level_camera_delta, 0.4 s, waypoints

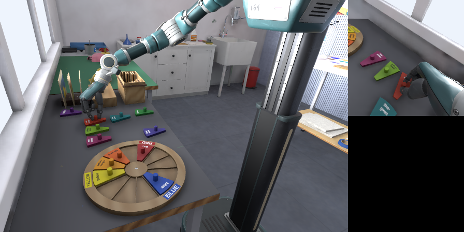R -296 400 733, 16 97 -20, -77 0 -64, 2, tips 16 35 126, 16 60 126, 6 44 74, -10 40 66, -22 39 59. Base. Camera 425, 3 46 89, 100 -6 0

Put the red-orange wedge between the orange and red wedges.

R498482502500501500498t500510497i501490497m500500497r500500497l501500498 B500500500
